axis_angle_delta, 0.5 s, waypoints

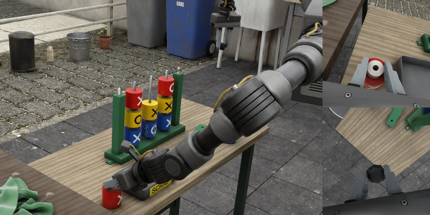R 445 -232 328, 0 0 -100, 75 66 0, 29. L 551 520 77, 78 -23 -58, -29 -96 0, 31. Base. Camera 56 1536 783, 31 -87 -38, -93 -36 6

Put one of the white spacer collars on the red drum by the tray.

right position: 0.0 0.0 0.0; gripper: 1.8
left position: -0.6 0.2 0.7; gripper: 5.2
base: 0.0 0.0 0.0
